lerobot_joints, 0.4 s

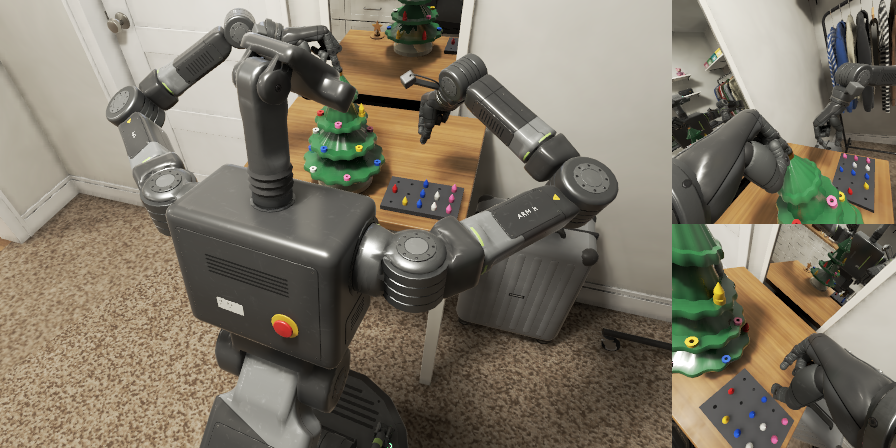R joints 98 42 -71 102 80 -74 40, 540 -100 966, -10 16 -98, 92 40 -3, 14, tips 15 27 124, 15 67 126, 6 43 74, -10 40 66, -21 39 59. L joints 101 56 -63 106 107 -49 15, 509 103 1118, 10 -58 -81, -68 55 -48, 0, tips 21 -44 80, 17 -50 125, 6 -44 74, -10 -40 66, -22 -39 60. Torso joints 189. Base. Camera -377 -325 1596, 63 33 -70, 40 -91 -7
{"right_j1.pos": 97.6, "right_j2.pos": 41.8, "right_j3.pos": -70.5, "right_j4.pos": 102.1, "right_j5.pos": 79.5, "right_j6.pos": -74.2, "right_j7.pos": 40.4, "right_grip.pos": 14, "right_thumb_x.pos": 15.3, "right_thumb_y.pos": 26.7, "right_thumb_z.pos": 124.0, "right_index_x.pos": 15.3, "right_index_y.pos": 67.0, "right_index_z.pos": 125.5, "right_middle_x.pos": 6.1, "right_middle_y.pos": 43.4, "right_middle_z.pos": 73.8, "right_ring_x.pos": -9.7, "right_ring_y.pos": 40.3, "right_ring_z.pos": 65.8, "right_little_x.pos": -21.0, "right_little_y.pos": 38.8, "right_little_z.pos": 59.3, "left_j1.pos": 101.2, "left_j2.pos": 55.6, "left_j3.pos": -62.7, "left_j4.pos": 106.0, "left_j5.pos": 106.7, "left_j6.pos": -48.7, "left_j7.pos": 15.3, "left_grip.pos": 0, "left_thumb_x.pos": 21.3, "left_thumb_y.pos": -43.8, "left_thumb_z.pos": 80.3, "left_index_x.pos": 16.8, "left_index_y.pos": -50.2, "left_index_z.pos": 125.2, "left_middle_x.pos": 6.1, "left_middle_y.pos": -43.6, "left_middle_z.pos": 74.4, "left_ring_x.pos": -9.8, "left_ring_y.pos": -39.9, "left_ring_z.pos": 66.5, "left_little_x.pos": -22.5, "left_little_y.pos": -39.1, "left_little_z.pos": 59.9, "t1.pos": 188.7, "forward.pos": 0.0, "left.pos": 0.0, "turn_left.pos": 0.0}

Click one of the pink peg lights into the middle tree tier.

{"right_j1.pos": 87.8, "right_j2.pos": 53.2, "right_j3.pos": -69.4, "right_j4.pos": 103.7, "right_j5.pos": 81.9, "right_j6.pos": -65.2, "right_j7.pos": 24.2, "right_grip.pos": 14, "right_thumb_x.pos": 15.2, "right_thumb_y.pos": 26.6, "right_thumb_z.pos": 123.9, "right_index_x.pos": 15.1, "right_index_y.pos": 66.5, "right_index_z.pos": 125.5, "right_middle_x.pos": 5.8, "right_middle_y.pos": 43.9, "right_middle_z.pos": 73.8, "right_ring_x.pos": -9.7, "right_ring_y.pos": 40.3, "right_ring_z.pos": 66.0, "right_little_x.pos": -20.9, "right_little_y.pos": 38.8, "right_little_z.pos": 58.5, "left_j1.pos": 100.9, "left_j2.pos": 55.4, "left_j3.pos": -63.2, "left_j4.pos": 106.0, "left_j5.pos": 106.4, "left_j6.pos": -48.8, "left_j7.pos": 15.2, "left_grip.pos": 0, "left_thumb_x.pos": 20.6, "left_thumb_y.pos": -43.7, "left_thumb_z.pos": 80.4, "left_index_x.pos": 15.8, "left_index_y.pos": -54.1, "left_index_z.pos": 125.1, "left_middle_x.pos": 6.1, "left_middle_y.pos": -43.2, "left_middle_z.pos": 74.4, "left_ring_x.pos": -10.0, "left_ring_y.pos": -39.7, "left_ring_z.pos": 66.8, "left_little_x.pos": -22.4, "left_little_y.pos": -39.1, "left_little_z.pos": 59.8, "t1.pos": 188.4, "forward.pos": -0.1, "left.pos": 0.0, "turn_left.pos": 0.0}
